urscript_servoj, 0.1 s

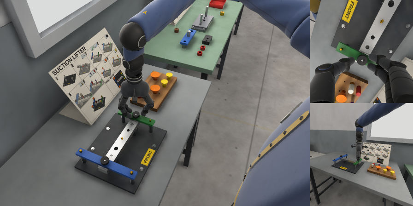R joints 103 24 -112 113 -70 4 140, 668 -34 111, 1 1 -100, 79 61 1, 37, tips 0 -30 177, 15 29 178, -15 29 178. Torso joints 754. Base. Camera 180 466 856, 43 -56 -71, -79 -61 0
servoj([1.7957, 0.4228, -1.9542, 1.9740, -1.2143, 0.0669, 2.4429])
rq_move(194)
set_thumb([0.000, -0.030, 0.177])
set_index([0.015, 0.029, 0.178])
set_middle([-0.015, 0.029, 0.178])
set_torso([0.754])
set_base([0.000, 0.000, 0.0000])

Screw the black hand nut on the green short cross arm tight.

servoj([1.8310, 0.4459, -1.9398, 1.9830, -1.2324, 0.1067, 2.3603])
